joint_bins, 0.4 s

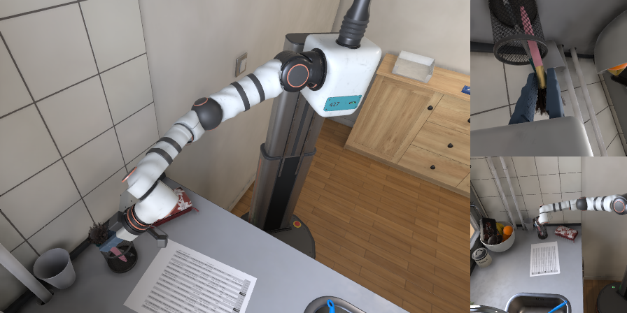R joints 12 68 50 -154 62 -114, 333 -702 1042, 0 -70 -71, 100 -2 2, 21. Torso joints 930. Camera 735 -518 1700, -69 22 -69, 23 97 7

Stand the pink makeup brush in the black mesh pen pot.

133 118 119 118 120 128 1 128
